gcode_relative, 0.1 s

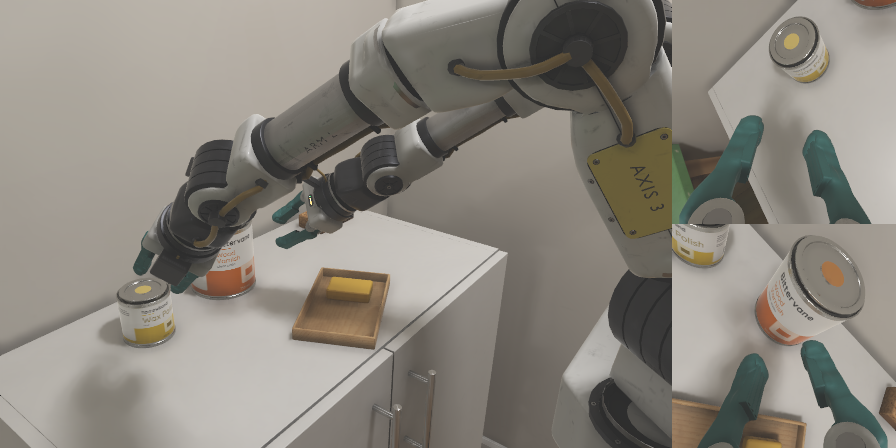R 591 104 134, 77 22 -60, 62 -50 60, 26. L 568 333 166, 69 -5 -73, -62 -55 -56, 31. Camera 51 668 483, 57 -72 -40, -79 -62 0

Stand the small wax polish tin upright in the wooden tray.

T1 G91 G1 X9.4 Y13.0 Z6.8 A-3.0 B-3.3 C3.1 S23.3
T2 G91 G1 X13.4 Y6.6 Z2.9 A2.1 B-4.1 C-5.4 S27.1
